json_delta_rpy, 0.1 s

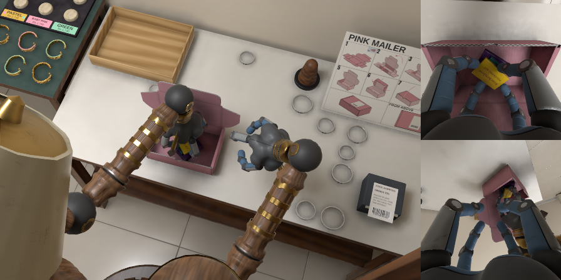R 620 -206 1013, 31 56 -77, -12 82 56, 49, tips 0 -34 179, 35 0 179, 0 35 179, -35 0 178. L 636 1 860, 0 0 -100, -72 69 0, 47, tips 0 33 179, 48 0 179, 0 -34 179, -47 0 179. Base. Camera 50 -285 2301, 39 13 -91, 30 -96 -1

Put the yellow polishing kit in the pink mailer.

{"left": {"position": {"x": -2.2, "y": -0.3, "z": 13.9}, "grip": 0.25, "thumb": {"thumb_x": 0.0, "thumb_y": 1.9, "thumb_z": 0.3}, "index": {"index_x": 1.9, "index_y": -0.1, "index_z": 0.2}, "middle": {"middle_x": 0.0, "middle_y": -1.2, "middle_z": 0.2}, "ring": {"ring_x": -2.1, "ring_y": 0.0, "ring_z": 0.3}}}
